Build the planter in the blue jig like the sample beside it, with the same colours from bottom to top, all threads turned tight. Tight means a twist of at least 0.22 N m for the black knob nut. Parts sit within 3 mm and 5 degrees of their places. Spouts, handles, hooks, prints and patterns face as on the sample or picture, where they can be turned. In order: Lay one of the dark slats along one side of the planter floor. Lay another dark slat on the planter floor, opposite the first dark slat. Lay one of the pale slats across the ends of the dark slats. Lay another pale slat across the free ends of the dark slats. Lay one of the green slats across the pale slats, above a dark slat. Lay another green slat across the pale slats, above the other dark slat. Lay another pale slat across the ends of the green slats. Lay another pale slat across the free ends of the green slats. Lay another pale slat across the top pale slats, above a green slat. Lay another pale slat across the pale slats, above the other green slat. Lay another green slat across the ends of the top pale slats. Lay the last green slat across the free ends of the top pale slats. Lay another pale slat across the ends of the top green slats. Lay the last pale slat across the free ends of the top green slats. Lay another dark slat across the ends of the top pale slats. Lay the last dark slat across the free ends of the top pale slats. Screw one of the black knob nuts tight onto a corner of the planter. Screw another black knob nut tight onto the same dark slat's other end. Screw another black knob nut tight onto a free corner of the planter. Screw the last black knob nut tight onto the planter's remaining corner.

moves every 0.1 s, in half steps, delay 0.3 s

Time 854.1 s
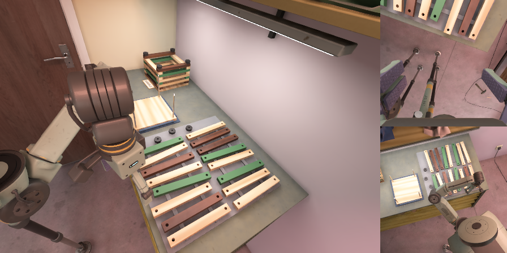C544 R472598304500600500574500433120e432578373

hold
B503503495
B512509484
B525518468
B536526454
B544530445
B547532440
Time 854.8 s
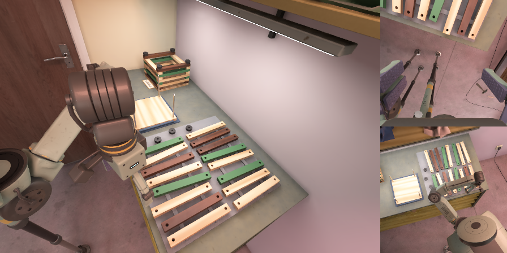C544 R474598304500600500571500429120e437578376

B546532441
B542530446
B536525454
B524517468
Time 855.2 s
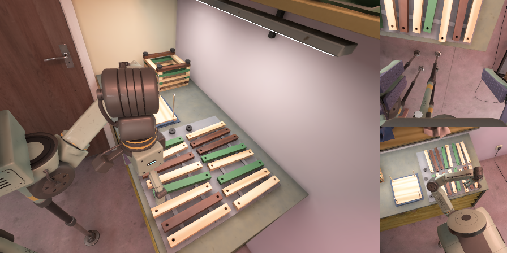C544 R483598307500600500558500418120e459578383

B511508484
hold
hold
hold
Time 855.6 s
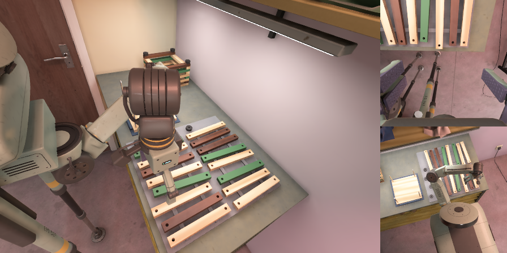C544 R489598307500600500549500413120e473579386

hold
hold
E504500
E523500
E549500
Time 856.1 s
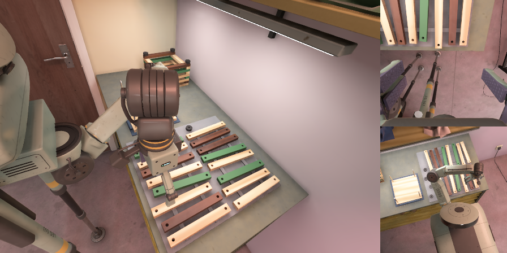C544 R488598307500600500549500413120e472578386

E568500
E567500
E546500
hold
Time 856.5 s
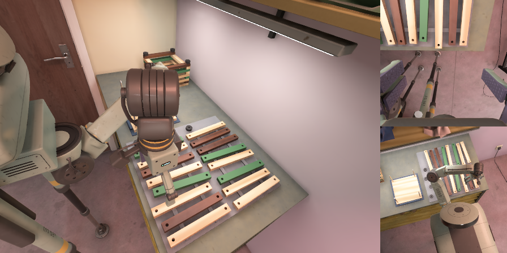C544 R488598307500600500549500413120e472578386

hold
hold
hold
hold
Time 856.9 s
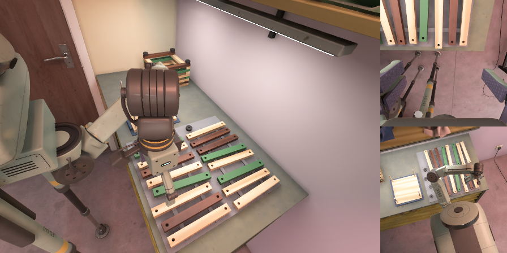C544 R488598307500600500549500413120e472578386

hold
R500506507500500500460
R500514514500500500460
R503526528500500500460
R503538543500500500460
R503552557500500500460e467536557
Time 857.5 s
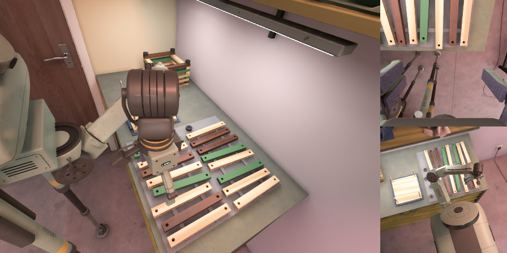C544 R488599308500600500549500413116e472580387

R504564570500500500460e443530568
R505568575502500501460e423520571
R504570577502500501460e428530565
R504572577500500500464e422530559
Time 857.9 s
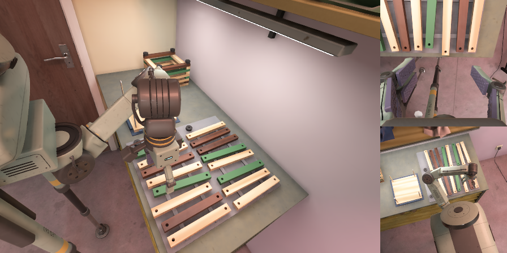C544 R489610320500600500549500413083e465587399

R504570577e415522552
R504568577e415520544
R505568575e421518536
R505568575e425518529
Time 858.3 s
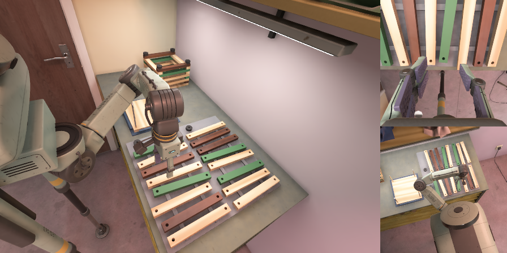C544 R490626337500600500549500413046e448593412

R503566574e436534527
R503558564e452540521
R504546548
R502530533
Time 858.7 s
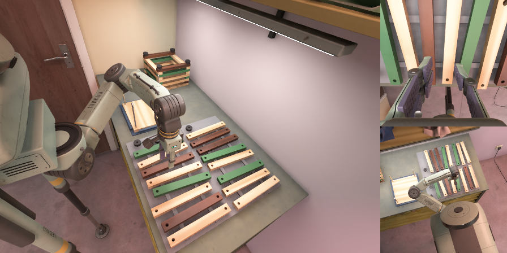C544 R491641353500600500549500413037e432599419

R501518520
R501508510
hold
hold
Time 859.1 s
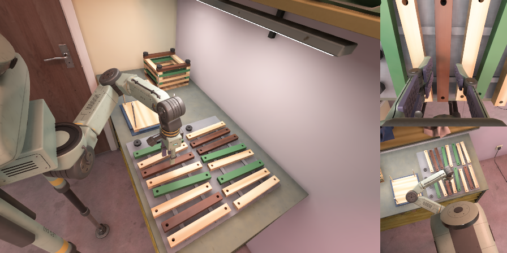C544 R492648361500600500549500413037e426605421

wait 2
R500506500
R503512499
R503524499
R503534499500502500500
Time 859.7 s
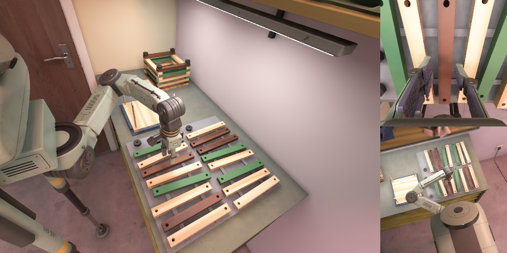C544 R492649361500600500549500413037e426605422

R502540501
R502536501
R500526500
R500516500
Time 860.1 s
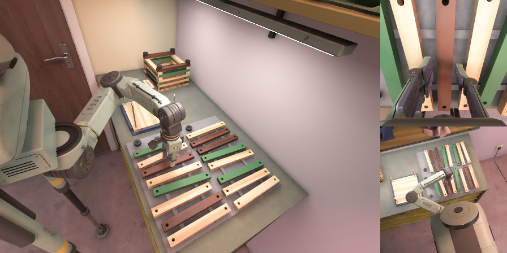C544 R492655361500600500548500412037e427609422

R500508500
hold
hold
R500500500500500500482
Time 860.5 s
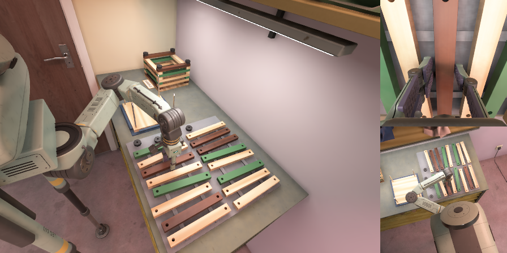C544 R492659361500600500548500412037e427611423

R500502500
hold
hold
hold
hold
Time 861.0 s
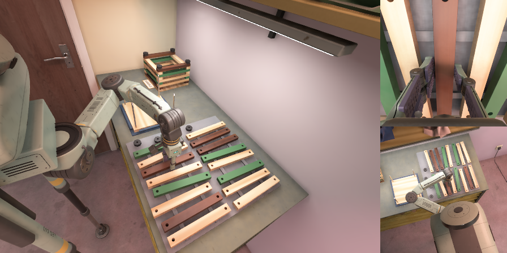C544 R492660361500600500548500412030e427611423

hold
hold
hold
hold
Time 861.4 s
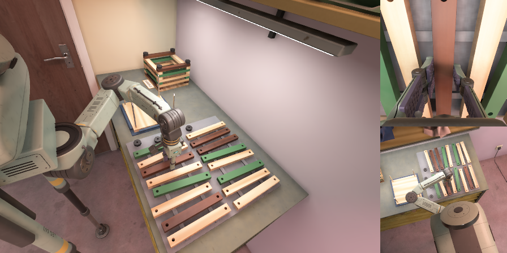C544 R492660361500600500548500412029e427611423

R500490500
R499476502
R499454502
R498436506500504500500e493460493
R497422527500516500500e469436489
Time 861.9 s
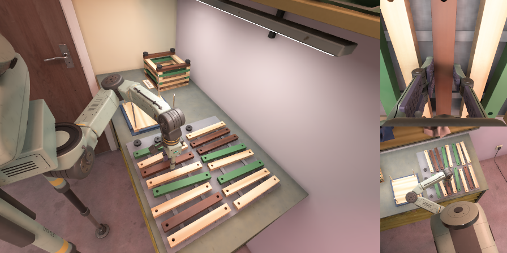C544 R492658362500600500548500412029e427610422

R493418546500528500500e459444489
R493418560500534500500e449450490
R491424564500538500500e461468491
R493424565502538501500e463468490
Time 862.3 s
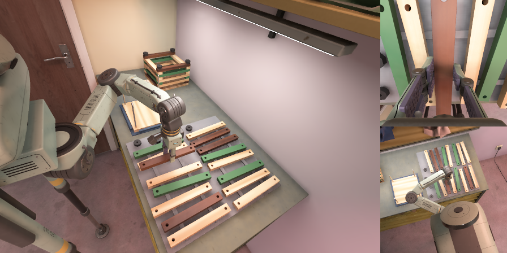C544 R492644366500600500541500409029e421600421

R492426567502538501500e467466488
R491432568502540501500e466466487
R490442573500540500500e469474489
R490452580500540500500e476488493
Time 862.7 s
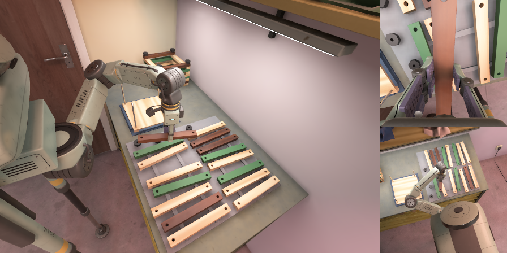C544 R490627379500600500514500401029e413592419

R489468582500538500500e476490493
R489480589502540501500e474494495
R488490593503540499500e476490493
R488498598503540499500e476498496
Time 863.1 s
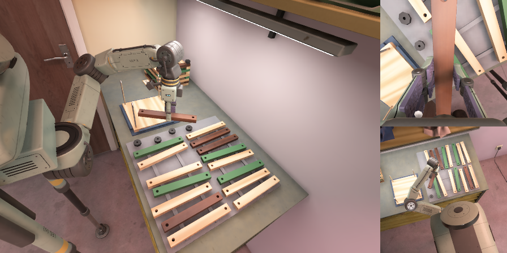C544 R488615395500600499485499401029e406589417

R486504601502540501500e480494494
R485506601502538501500e488502499
R487504602501538498500e498514506
R488506600501540498500e502506504
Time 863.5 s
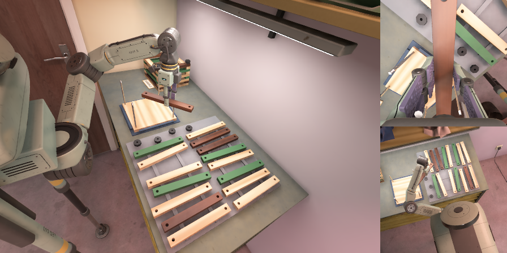C544 R485613415500600499457500410029e402588416

R488508600502540501500e507494497
R488504600503540499500e516498501
R489504596503538499500e520512506
R489506584503534499500e523512508
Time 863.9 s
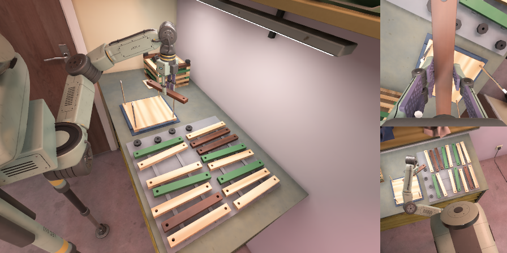C544 R482614437500600499433499426029e402589416

R493506568502526501500e524506504
R496502545502518501500
R498502528503512499500
R499502512503506499500
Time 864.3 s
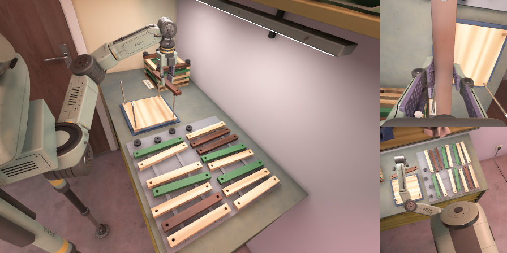C544 R479615456500600499416500445029e407591418

hold
hold
hold
hold
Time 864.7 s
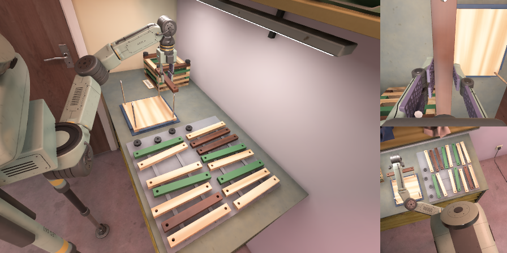C544 R479616462500600500412500452029e409591418

R501506496
R500510493
R499512494
R499512497
R501512498
R502514501
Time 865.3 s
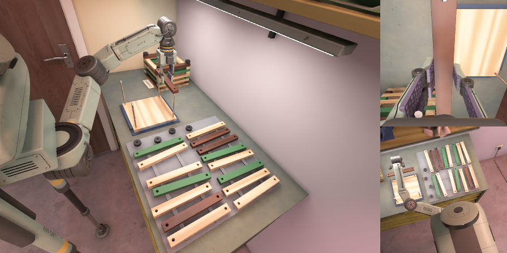C544 R479617461500600500412500452029e407592418

R500522500
R500534500
R500554500e482518505
R500570500e476508501
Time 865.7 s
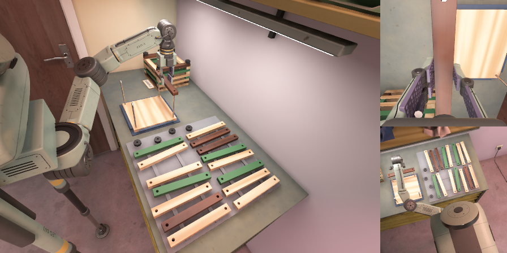C544 R479620461500600500412500452029e406594419

R500580500e477514502
R500586500e481530507
R500586500e482544509
R500582500e484542509
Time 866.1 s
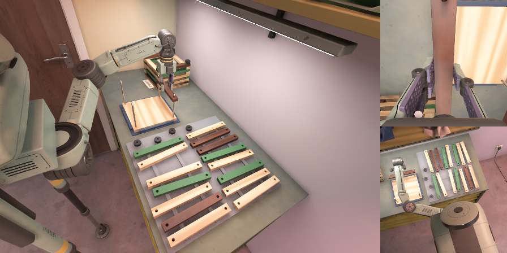C544 R479633461500600500412500452029e402597419

R500568500e487536506
R500554500e491526503
R500534500
R500522500
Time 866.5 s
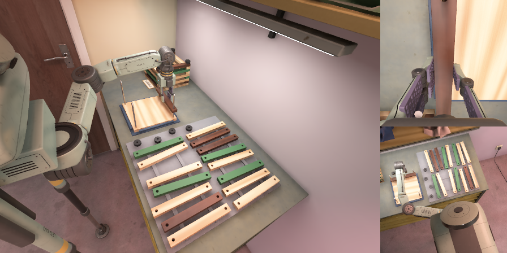C544 R479651461500600500412500452029e399606421

R500510500
hold
hold
R500502500500500500510
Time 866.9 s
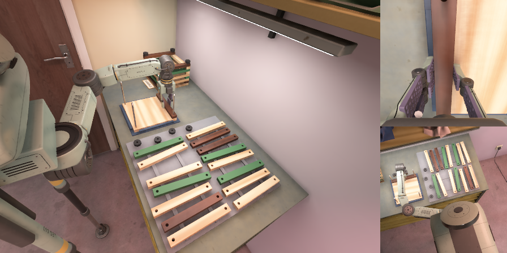C544 R479658461500600500412500452029e398609422

R500502500500500500508
hold
hold
R500496500
R500486500
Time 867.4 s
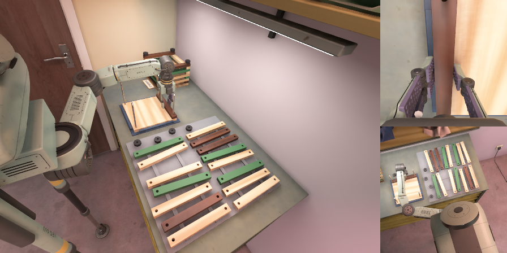C544 R479658461500600500412500452037e398609422

R500468500
R500448500
R500428500e512460493
R500410500e516452491
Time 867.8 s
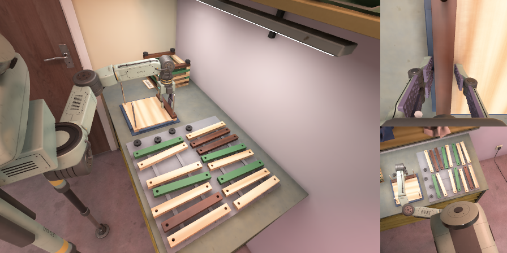C544 R479656461500600500412500452037e398608421

R500398500e524446489
R501392498500498500500e528444487
R512396489500492500500e533448486
R528402476500484500500e542450485
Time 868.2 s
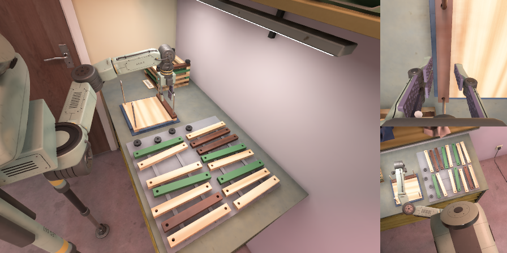C544 R479639461500600500412500452037e402598420

R542426463500474500500e545458487
R554454452500468500500e539468488
R559478448500464500500e540476491
R563492446500462500500e539484492
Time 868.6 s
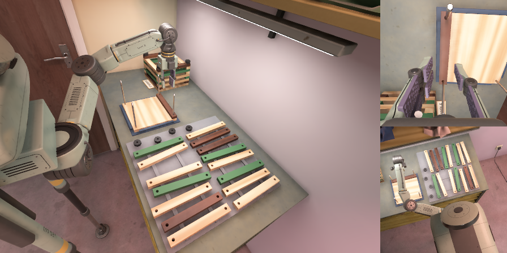C544 R483617457500600500417500444037e410587416

R560500446500462500500e538488494
R559500448500464500500e539488492
R559500448500464500500e542488492
R560504446500462500500e540490491
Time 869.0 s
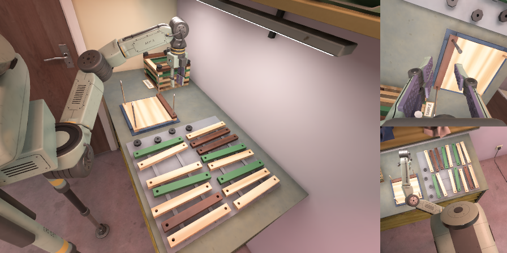C544 R496613446500600500435500424037e418583414

R559508448500462500500e540492491
R557512451498462499500e540494491
R556518453498462499500e537498491
R553526453500462500500e537500491
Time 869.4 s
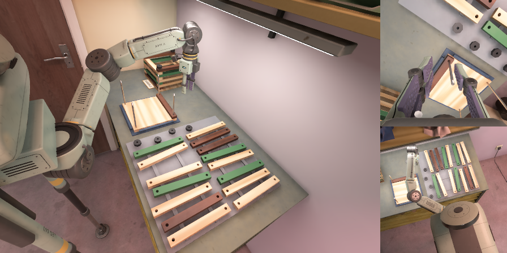C544 R508613434499600500458500409037e427581412

R549534456500462500500
R548540457501462498500e534522503
R546546461501462498500e533532508
R542552463500464500500
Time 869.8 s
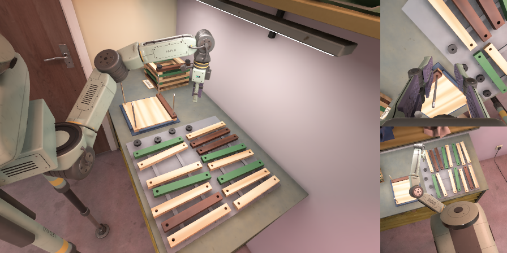C544 R520618424499600500485500401037e435581410

R538556465500464500500
R539562463498462499500
R539560466499462497500
R538560468501464498500e528514494
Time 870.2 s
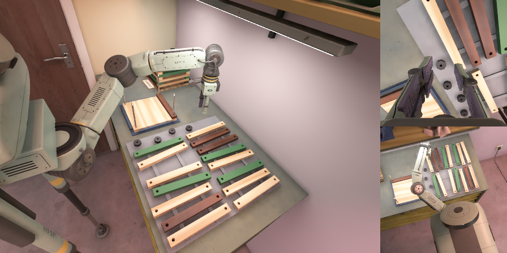C544 R529628416499600500513500401037e442587411

R534556470500466500500e529512493
R529546474500472500500e526512493
R522534481500480500500
R512520489501488498500
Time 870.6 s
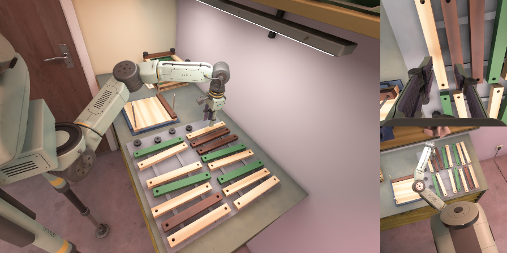C544 R538641408499600500539500408037e449591410

R506510494499492497500
R502504497
R501500498500500500500
R500500500
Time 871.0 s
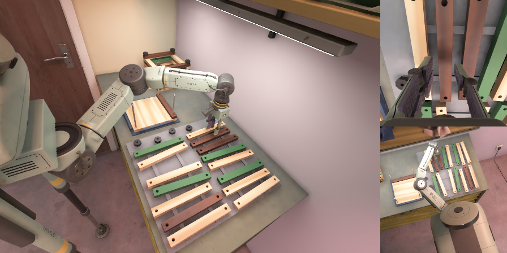C544 R542648405500600501552501414037e451593410

hold
R500502500
R500508500
R500518500
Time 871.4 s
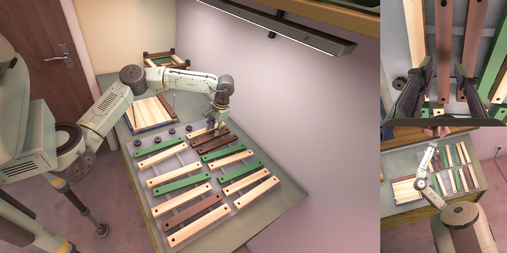C544 R542648404500600500552500415037e452593410

R499530502
R499536502
R500538500
R501534498e501510503
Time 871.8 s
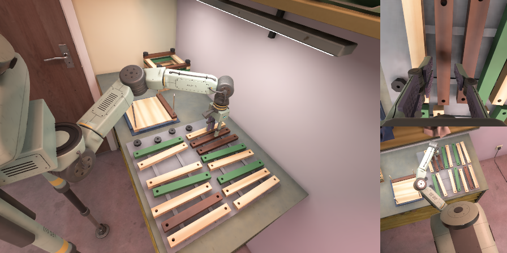C544 R542651404500600500552500415037e452595411

R500524500
R500512500
hold
hold
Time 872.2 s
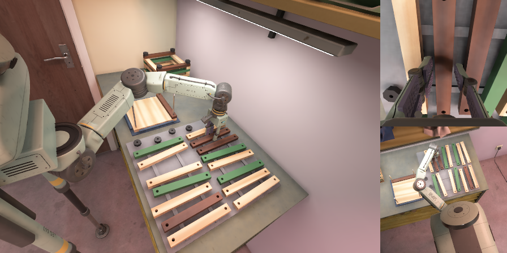C544 R542659405500600500552500415037e452597412

R500500500500500500482
hold
R500502500
hold
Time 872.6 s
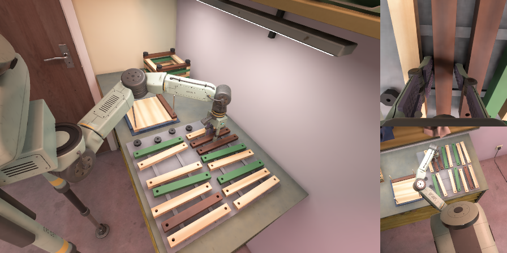C544 R542659405500600500552500415037e452597412

hold
hold
hold
hold
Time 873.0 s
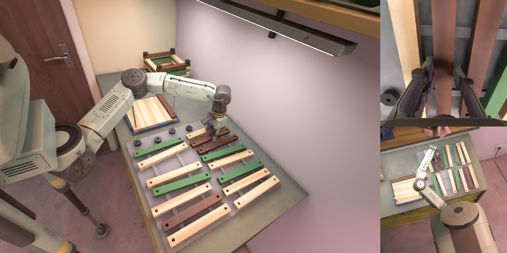C544 R542659405500600500552500415029e452598412

R500492500
R500480500
R500458500
R494440501500502500500
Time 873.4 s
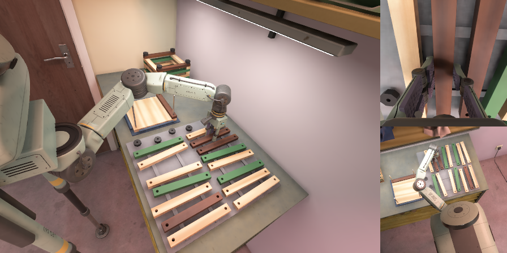C544 R542659405500600500552500415029e452597412

R479422506500512500500e483462493
R463412512500524500500e468456498
R450408514500532500500e456460502
R443412517499536502500e453466502
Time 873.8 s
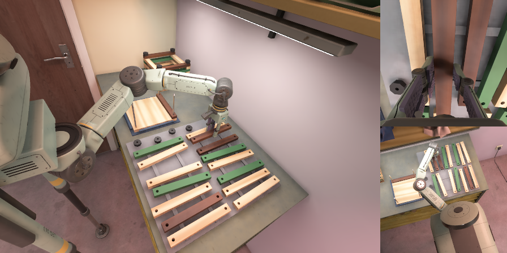C544 R540647405500600500549500413029e450592411

R441418516499536502500e454470501
R440420518499536502500e454472501
R433428520499538502500e447476503
R428440522499538502500
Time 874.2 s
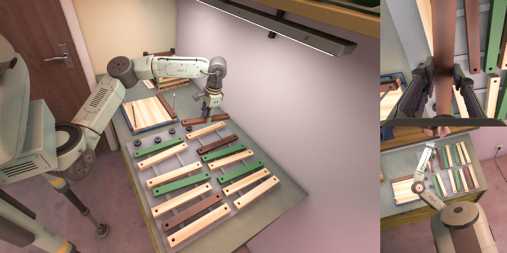C544 R529628408501600500526500403029e439584411

R422460523501536503500
R417472524502536501500
R407484527500538500500e417508512
R401496530499538502500e411516510
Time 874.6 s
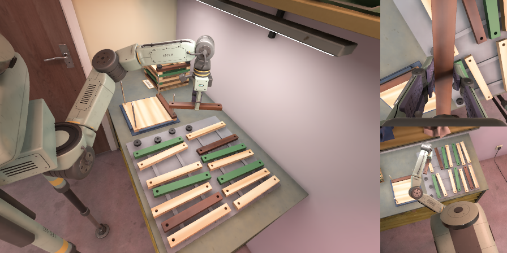C544 R513615413500600500498500400029e427581412

R399502529499536502500e412524509
R399504529499536502500e412528506
R398504530499538502500e414532503
R398506530499538502500e411516489
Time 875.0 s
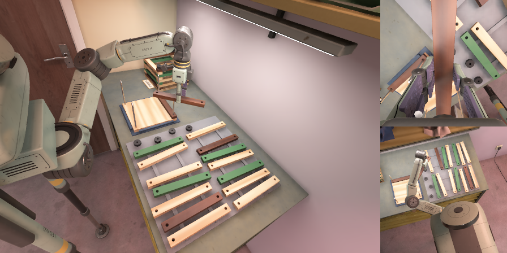C544 R493613419501600500470501404029e408584415

R398506530499536502500e409506478
R396504529499536502500e407500469
R398504530499538502500e414504467
R402504528502538501500e420502461
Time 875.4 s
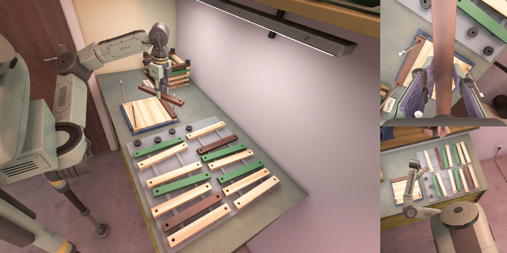C544 R471614425500600500445500416029e388588413

R401504530502536501500e422504458
R406502526499534502500e432500457
R420502523499530502500e446496459
R433502520500526500500e458502469
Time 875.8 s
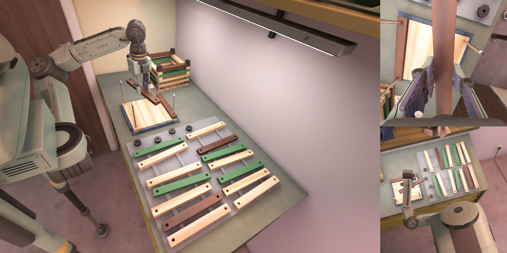C544 R449615431500600501424501435029e370589404

R455502513500516500500e473502479
R473502508499510502500e484496484
R488500504
hold
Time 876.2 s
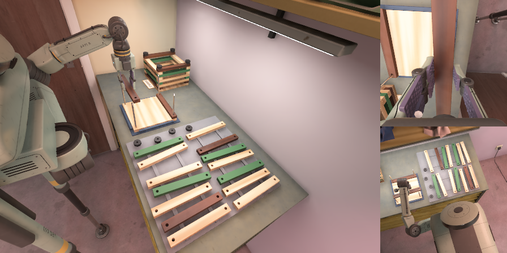C544 R434615436501600500414501450029e360590397

R500500500502500501500
hold
hold
R501506498
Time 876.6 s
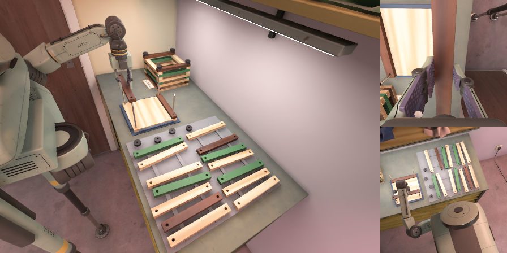C544 R432615436499600500412499452029e359589396

R501512498
R500518500
R500522500
R500530500
